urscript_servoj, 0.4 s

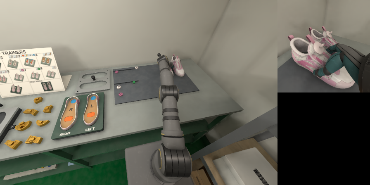R joints 14 65 -6 33 -33 46 104, 720 -257 864, 57 0 -82, -1 -100 0, 61, tips 13 4 105, 18 76 105, 3 78 105. Torso joints 420. Base. Head -12 48. Camera 17 142 1390, 65 -14 -74, -21 -98 0
servoj([0.2396, 1.1378, -0.1013, 0.5748, -0.5766, 0.8037, 1.8146])
rq_move(63)
set_thumb([0.013, 0.004, 0.105])
set_index([0.018, 0.076, 0.105])
set_middle([0.003, 0.078, 0.105])
set_torso([0.420])
set_base([0.000, 0.000, 0.0000])
set_head([-0.2091, 0.8390])

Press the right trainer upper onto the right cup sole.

servoj([0.2409, 1.1378, -0.0980, 0.5620, -0.5738, 0.8145, 1.8060])
rq_move(115)
set_thumb([0.015, 0.040, 0.098])
set_index([0.017, 0.052, 0.103])
set_middle([0.003, 0.063, 0.103])
